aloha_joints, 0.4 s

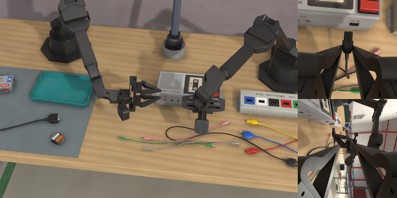R joints 35 40 85 101 70 -35, 413 7 136, -21 98 -6, 2 6 100, 33. L joints 35 38 68 17 98 37, 388 171 66, -50 -2 -87, -7 100 2, 19. Camera 1670 236 1368, -70 -15 -70, -20 98 0
[0.602, 0.671, 1.182, 0.304, 1.717, 0.653, 0.29, 0.612, 0.699, 1.484, 1.760, 1.216, -0.604, 0.49]

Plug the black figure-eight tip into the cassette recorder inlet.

[0.604, 0.673, 1.191, 0.301, 1.709, 0.654, 0.22, 0.612, 0.698, 1.484, 1.760, 1.216, -0.604, 0.49]
